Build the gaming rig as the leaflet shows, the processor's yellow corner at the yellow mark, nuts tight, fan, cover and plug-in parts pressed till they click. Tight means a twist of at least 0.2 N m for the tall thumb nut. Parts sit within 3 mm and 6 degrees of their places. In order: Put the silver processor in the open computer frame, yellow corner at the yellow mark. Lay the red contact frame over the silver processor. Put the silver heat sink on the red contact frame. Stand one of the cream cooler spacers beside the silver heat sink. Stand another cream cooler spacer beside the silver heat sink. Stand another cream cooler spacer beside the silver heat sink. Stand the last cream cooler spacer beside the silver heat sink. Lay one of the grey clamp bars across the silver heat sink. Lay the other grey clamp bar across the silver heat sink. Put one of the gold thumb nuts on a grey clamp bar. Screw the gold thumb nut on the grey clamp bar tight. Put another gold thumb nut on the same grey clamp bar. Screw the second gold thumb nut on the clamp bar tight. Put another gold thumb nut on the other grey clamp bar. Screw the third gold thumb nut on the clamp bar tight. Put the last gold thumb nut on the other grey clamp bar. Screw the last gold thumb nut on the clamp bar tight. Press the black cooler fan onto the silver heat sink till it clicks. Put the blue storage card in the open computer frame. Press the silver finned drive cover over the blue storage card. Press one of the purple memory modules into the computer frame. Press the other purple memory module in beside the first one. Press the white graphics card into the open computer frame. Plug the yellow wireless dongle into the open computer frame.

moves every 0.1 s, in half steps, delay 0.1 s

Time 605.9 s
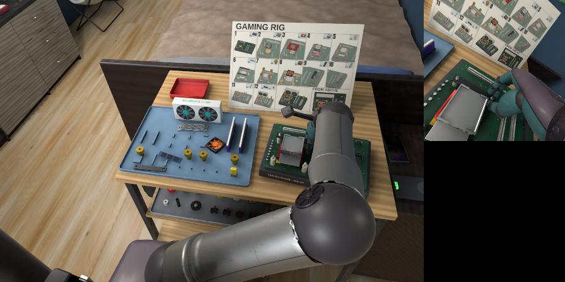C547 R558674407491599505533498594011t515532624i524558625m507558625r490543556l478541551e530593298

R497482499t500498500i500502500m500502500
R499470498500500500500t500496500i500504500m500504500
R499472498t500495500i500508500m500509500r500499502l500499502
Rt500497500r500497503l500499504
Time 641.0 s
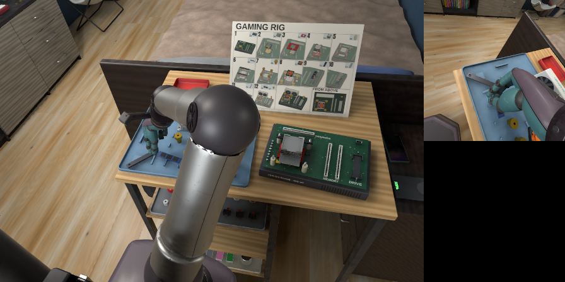C547 R439675405491596473450519585000t515542624i524551625m506551625r490542560l478540555e497575329

R453512503503494498500e430486512
R456504505506496499500e430486505
R464500506508496498500e433486498
R475496508510498497500e438486491
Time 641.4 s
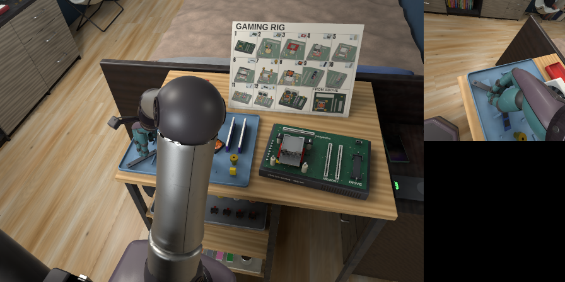C547 R432677406493596475448518583000t515542624i524551625m506551625r490542560l478540555e486573332

R482492509512498497500e442488486
R486486511512498497500e448490480
R488478512513500499500e452490475
R489474513513500499500e458492474
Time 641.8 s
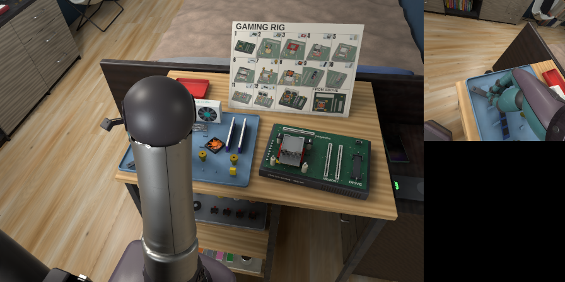C547 R428676408496598481447514583000t515542624i524551625m506551625r490542560l478540555e476571330

R498472513514500501500e464492472
R506472513513502499500e472492473
R513472513513502499500e476492472
R514472512512502500500e480494475
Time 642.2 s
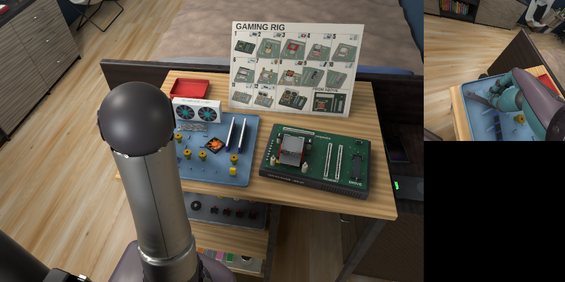C547 R428672411496599488447508585000t515542624i524551625m506551625r490542560l478540555e469569326

R513472511512502500500e484496474
R512474509510502501500e488496477
R510476508510502501500e490496480
R509478506508502502500e493496485
